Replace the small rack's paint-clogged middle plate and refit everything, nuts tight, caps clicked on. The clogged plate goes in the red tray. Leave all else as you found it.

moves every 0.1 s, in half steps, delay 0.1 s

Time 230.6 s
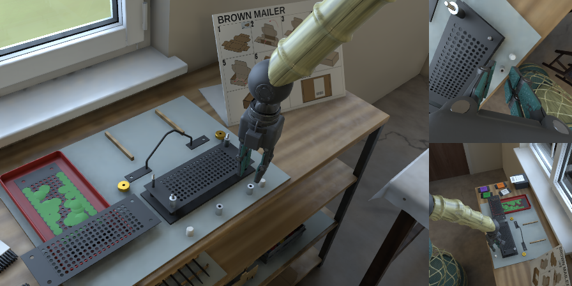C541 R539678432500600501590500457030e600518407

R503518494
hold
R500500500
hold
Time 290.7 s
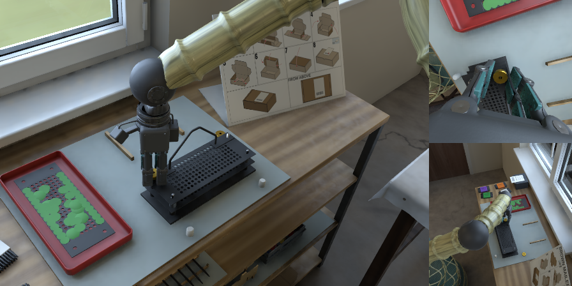C541 R484677424500600500471500596035e586559448

R500502500498390501500e514544534
R499500498500392500500
R499500498500396500500e507538526
R499500498500396500500
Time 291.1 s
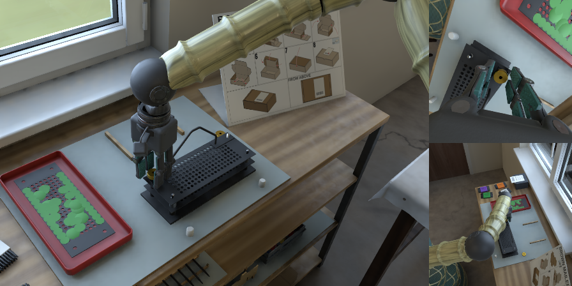C541 R484677424500600500410500543035e589568455

R500500500500396500500e508536523
R501500497499396498500
R499500498499396498500e506534519
R500500500500396500500
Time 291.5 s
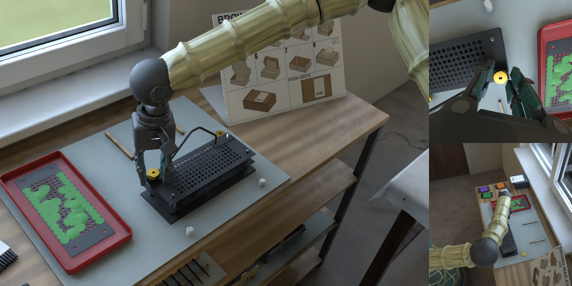C541 R484677424500600500406500466035e591576460

R500500500498398501500e506530515
R500500500500430500500
R499500498500472500500
hold
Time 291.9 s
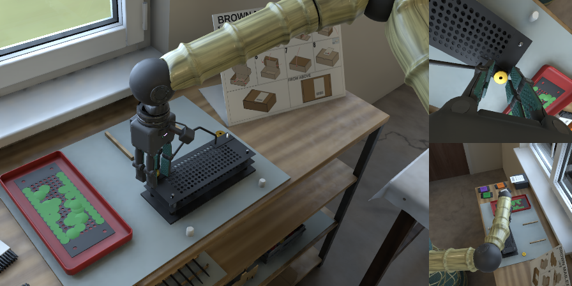C541 R484677424500600500449500414035e592581463

hold
R500500500500546500465e500490496
R500500500500588500500
R500498500500602500500e497472486
